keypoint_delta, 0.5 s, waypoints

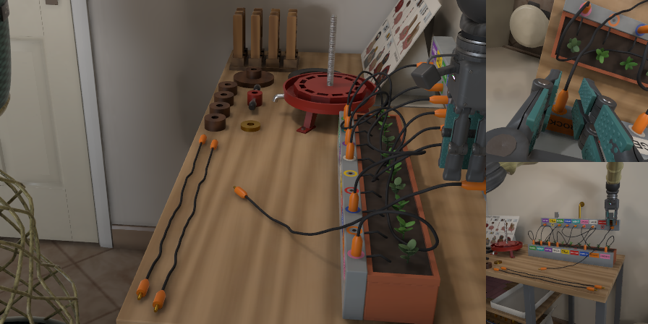R 292 400 799, -2 100 -1, 10 1 100, 26. Base. Camera 642, 0 45 89, 100 0 0

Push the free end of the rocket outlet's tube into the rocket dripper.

R425470583530500495473500502 B500500500
